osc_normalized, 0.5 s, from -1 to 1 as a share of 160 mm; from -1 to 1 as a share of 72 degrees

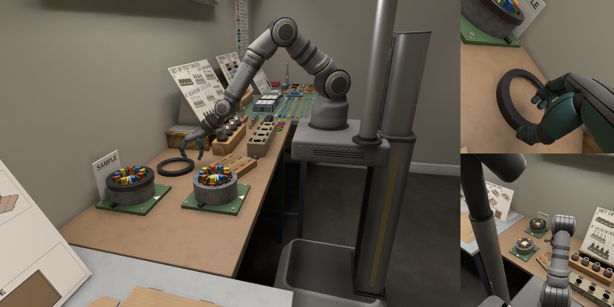R 532 240 866, 14 5 -99, 94 31 15, 39, tips 13 12 104, 18 63 105, 4 64 105. Base. Camera 76 1114 1274, 30 -87 -38, -95 -31 -5

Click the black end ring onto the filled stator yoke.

[0.000, -0.005, -0.009, 0.000, 0.000, 0.000, 0.07, 0.000, 0.009, 0.001, 0.000, 0.000, 0.005, 0.000, 0.000, 0.000, 0.000, 0.000, 0.000]
